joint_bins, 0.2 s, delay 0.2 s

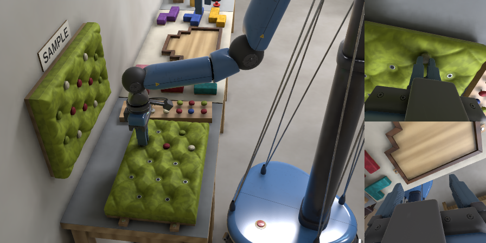R joints 6 14 100 0 -114 -6, 506 -259 219, 0 0 -100, 0 -100 0, 94. L joints 30 12 75 0 -87 -15, 446 428 61, 0 -1 -100, 26 -97 1, 11. Torso joints 845. Base. Camera -65 1231 886, 33 -71 -63, -92 -40 -3

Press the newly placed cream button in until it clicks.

128 128 128 128 128 128 255 128 130 124 128 130 128 0 128 128 128 128
